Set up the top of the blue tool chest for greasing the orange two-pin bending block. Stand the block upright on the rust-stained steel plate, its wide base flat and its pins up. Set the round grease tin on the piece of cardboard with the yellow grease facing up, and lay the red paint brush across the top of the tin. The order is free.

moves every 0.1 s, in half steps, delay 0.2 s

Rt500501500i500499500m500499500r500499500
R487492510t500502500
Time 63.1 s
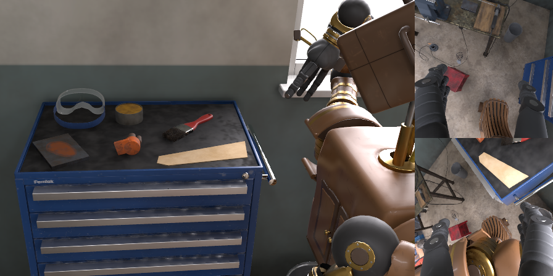C528 R564619539450586490539533586126t500425645i523574647m500574647r477574647e615630600 L519642355450586490471493595126t500576645i523426647m500426647r477426647e623602318

R467480523503502500500t500510504i500495502m500495502r500495502
R448470534506504498500t500503500i500497500m500497500r500497500
R436462541506506498500t500508502i500496501m500496501r500496501
R431458548507506499500t500519504i500491502m500491502r500491502
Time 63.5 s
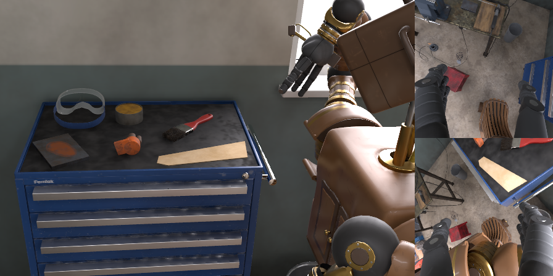C528 R555614545451587493541530586121t500430647i523570648m500570648r477570648e614627600 L519642355450586490471494595126t500576645i523426647m500426647r477426647e623602318

R424460553507506499500t500501500i500500499m500500499r500500499
R417468556508506501500t500509502i500495501m500495501r500495501
R415474557508506501500t500490496i500505498m500505498r500505498
R415480557508506501500t500500499i500499500m500499500r500499500
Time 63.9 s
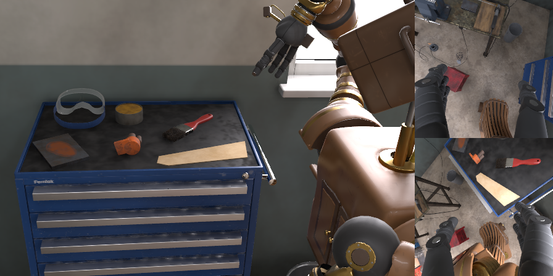C528 R540607555452588499544526586110t500438649i523566648m500566648r477566648e616614596 L519642355450586490471493595126t500576645i523426647m500426647r477426647e623602318

R415488557508506501500t500491496i500503498m500503498r500503498
R414498559508508501500i500502499m500502499r500502499
R414508559508508501500t500494498
R414518559508506501500
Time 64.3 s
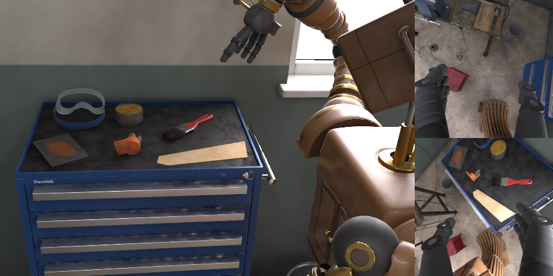C528 R519605569453588507549520585118t500432646i523568647m500568647r477568647e610605595 L519642355450586491471493595126t500576645i523426647m500426647r477426647e623602318

R415524557508506501500
R418530555507506499500
R420538554509506498500
R423546551510506500500
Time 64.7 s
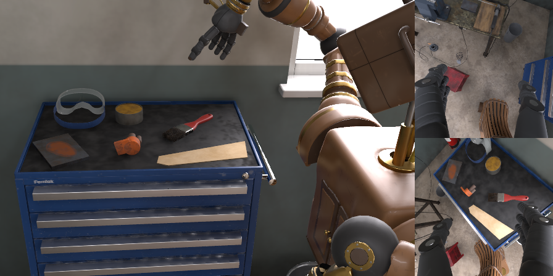C528 R503610580454588512552515584121t500429645i523569647m500569647r477569647e600602595 L519642355450586491471493595126t500576645i523426647m500426647r477426647e623602318

R425550550508506501500
R426554549506506501500
R428560547506506501500
R431564545508504501500
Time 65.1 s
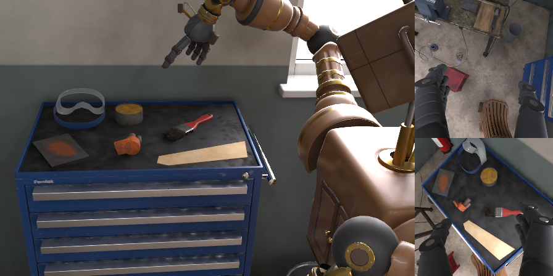C528 R486621591456588519556510582122t500429645i523569647m500569647r477569647e589601595 L519642355450586491471493595126t500576645i523426647m500426647r477426647e623602318

R435566544508504501500
R437568543506506501500
R438572541506506501500
R440572540506504501500
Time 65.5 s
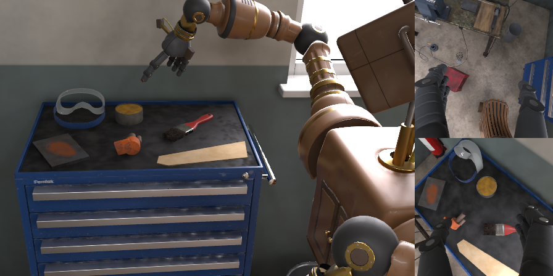C528 R469638602458587525560505580122t500429645i523569647m500569647r477569647e580600594 L519642355450586490471493595126t500576645i523426647m500426647r477426647e623602318

R443572538506504501500
R448568534506504501500
R452562530506502501500
R459552525504502502500
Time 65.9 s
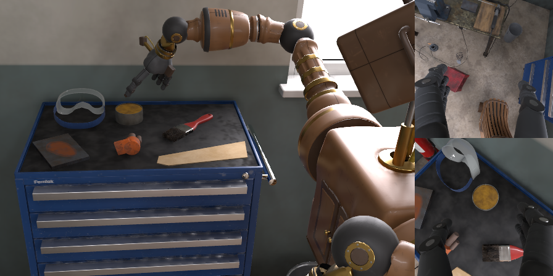C528 R457654610460587530562502579122t500429645i523569647m500569647r477569647e568598591 L519642355450586490471493595126t500576645i523426647m500426647r477426647e623602318

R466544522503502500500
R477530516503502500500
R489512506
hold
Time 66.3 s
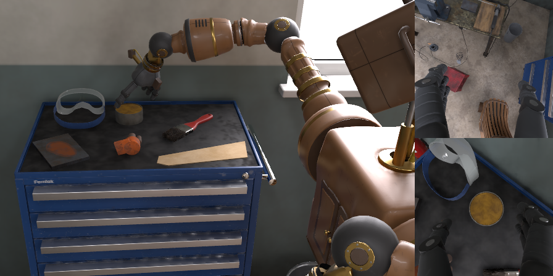C528 R451662615461586532563500578122t500429645i523569647m500569647r477569647e558597587 L519642355450586490471493595126t500576645i523426647m500426647r477426647e623602318

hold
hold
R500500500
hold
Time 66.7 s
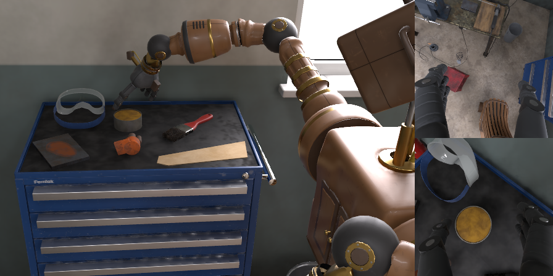C528 R451662615460586532563500578122t500429645i523569647m500569647r477569647e558597586 L519642355450586490471493595126t500576645i523426647m500426647r477426647e623602318

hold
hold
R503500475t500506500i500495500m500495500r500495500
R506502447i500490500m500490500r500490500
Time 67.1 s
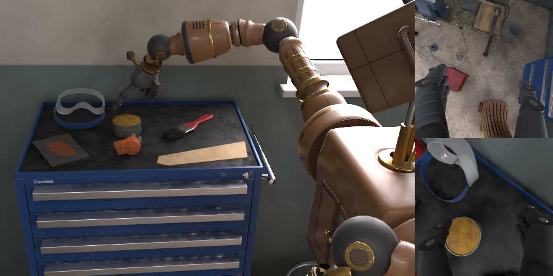C528 R451662614460586532563500578121t500429645i523569647m500569647r477569647e558597587 L519642355450586490471493595126t500576645i523426647m500426647r477426647e623602318

R506504431i500496500m500496500r500496500
R507512428t500503500i500496500m500496500r500496500
R499526447i500498500m500498500r500498500
R490540472t500502500
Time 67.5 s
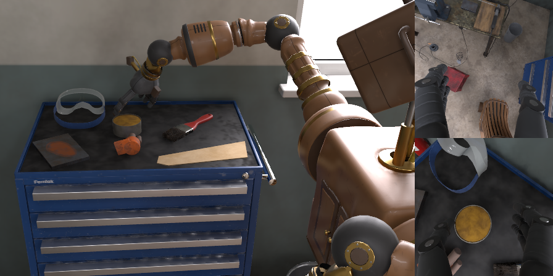C528 R452664601460586533563500578109t500435645i523562647m500562647r477562647e558593584 L519642355450586490471493595126t500576645i523426647m500426647r477426647e623602318

R487546493t500503500
R487542506t500502500
R489534509t500509501i500495500m500495500r500495500
R493526508t500502500i500499500m500499500r500499500
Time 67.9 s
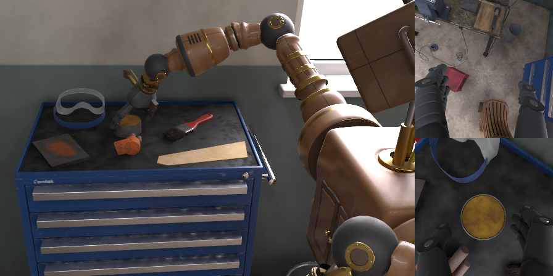C528 R449674598460586533563500578104t500438645i523559647m500559647r477559647e553593582 L519642355450586490471493595126t500576645i523426647m500426647r477426647e623602318

R497514502t500508501i500496501m500496501r500496501
Rt500498499i500502500m500502500r500502500
hold
R501502502
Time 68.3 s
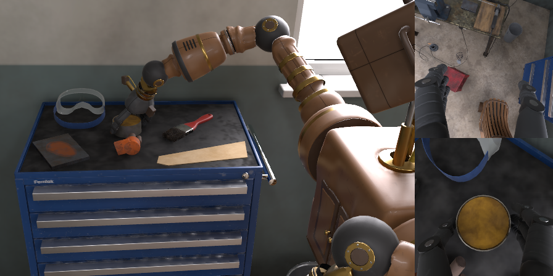C528 R448676599460586533563500578098t500441646i523558647m500558647r477558647e551594582 L519642355450586491471493595126t500576645i523426647m500426647r477426647e623602318

Rt500503499i500497499m500497499r500497499
Rt500505500r500496500
Rt500505500i500496500m500496500r500496500
Ri500495500m500495500r500494500
Rt500502500i500494500m500494500
Rt500502500r500494500
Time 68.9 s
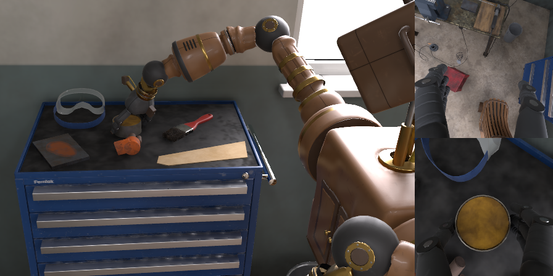C528 R449676599460586533563499578090t500444645i523553647m500553647r477555646e551595582 L519642355450586491471493595126t500576645i523426647m500426647r477426647e623602318

Rt500503500i500495500m500495500r500494500
Rt500503500i500495500m500495500r500493501
Rt500498500i500494500m500499500
Ri500495500r500493501
Ri500495500
Ri500500501
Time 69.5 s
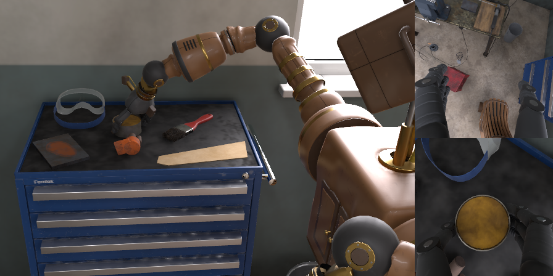C528 R449676599460586533563499578088t500443645i523545647m500549646r477549647e551595582 L519642355450586490471493595126t500576645i523426647m500426647r477426647e623602318

Ri500501500
Rr500495500
Rr500495500
Rt500509500i500498500m500497500r500498500
Rt500519500i500492500m500492500r500493500
Rt500528498i500488499m500487500r500489500
Rt500527498i500486499m500485500r500486500
Rt500526498i500484499m500483500r500486500
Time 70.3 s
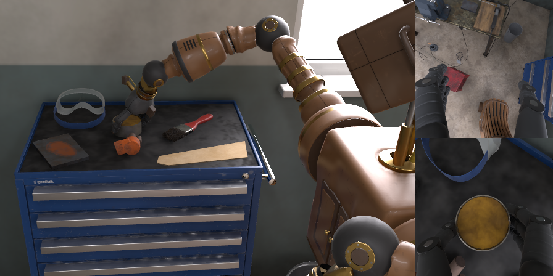C528 R449676599460586533563499578083t500448645i523545647m500549646r477546646e551594582 L519642355450586490471493595126t500576645i523426647m500426647r477426647e623602318

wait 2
Rr500488500
hold
R499500498
R499484498
R502466499498502501500
R517450492500508503500
R538442480501516502500
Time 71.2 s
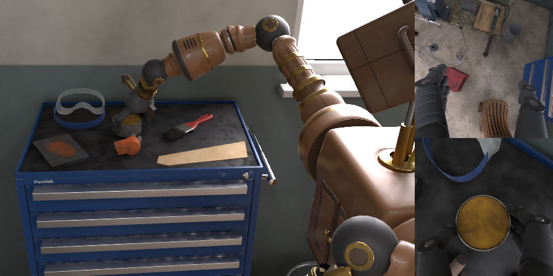C528 R449673599461586532563500577083t500448645i523545647m500549647r477545647e552593582 L519642355450586490471494595126t500576645i523426647m500426647r477426647e623602318

R566454468500530500500
R587472459500540500500
R593488454500544500500
R595494452499546498500
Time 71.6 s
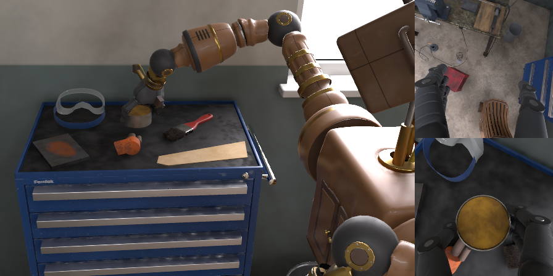C528 R462664592467586540578500563083t500448645i523545647m500549647r477545647e562591584 L519642355450586490471493595126t500576645i523426647m500426647r477426647e623602318

R598498453500546497500
R599498451500546497500
R599498451499546498500
R599498454499546498500
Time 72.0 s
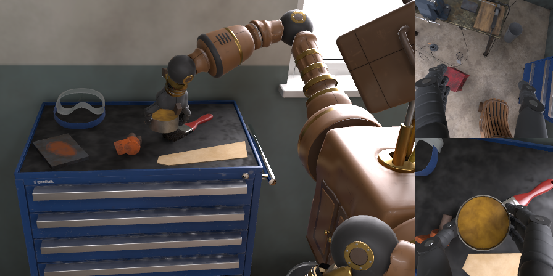C528 R486664581485586549596501529083t500448645i523545647m500549647r477545647e570591587 L519642355450586490471493595126t500576645i523426647m500426647r477426647e623602319

R595500455500544497500
R589502457500540497500
R578508463500536497500
R563520470499530498500
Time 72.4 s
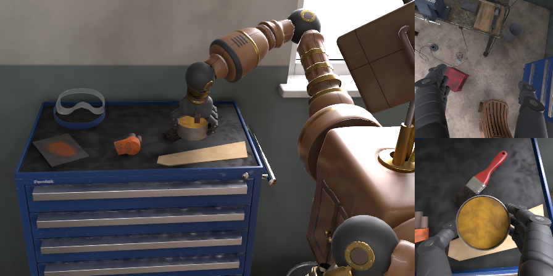C528 R505664573499586551600500501083t500448645i523545647m500549647r477545647e574590587 L519642355450586490471494595126t500576645i523426647m500426647r477426647e623602318

R542534482499520498500
R523540490500512497500
R509526495
hold
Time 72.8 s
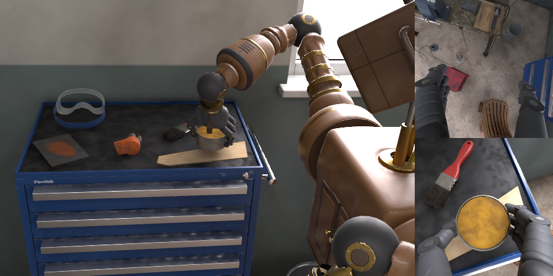C528 R515671568508586551599500484083t500448645i523545647m500549647r477545647e573593589 L519642355450586490471494595126t500576645i523426647m500426647r477426647e623602318

hold
hold
R502506493
R504516486
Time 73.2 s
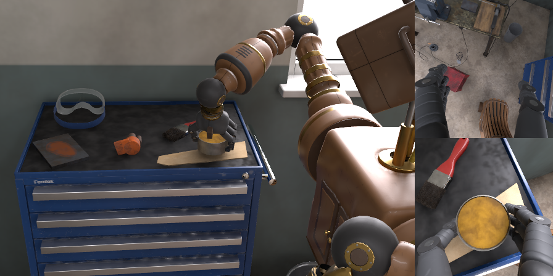C528 R515671568509586551599499484083t500448645i523545647m500549647r477545647e573594589 L519642355450586491471493595126t500576645i523426647m500426647r477426647e623602318

R504516486
R503512490498500501500
R502506496
hold
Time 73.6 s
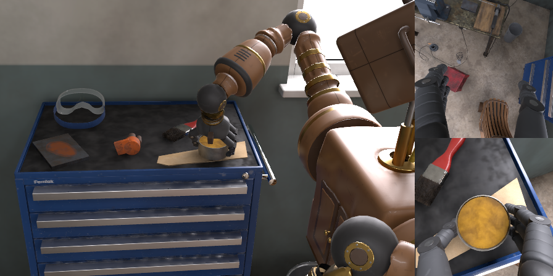C528 R515675565508586551599500484083t500448645i523545647m500549647r477545647e571591587 L519642355450586491471493595126t500576645i523426647m500426647r477426647e623602318

hold
hold
R500502500t500521499i500491500m500484499r500495500
Rt500517501i500498501m500490501r500499501
